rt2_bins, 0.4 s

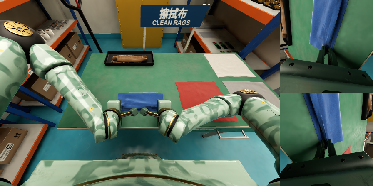R 386 -98 822, 64 0 -77, 77 0 64, 12. L 382 103 821, 63 0 -77, -77 -1 -63, 12. Base. Head 0 56. Camera 179 0 1263, 56 0 -83, 0 -100 0

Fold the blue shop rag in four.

0 123 128 129 130 146 128 227 123 129 129 128 145 129 228 128 128 128 128 128
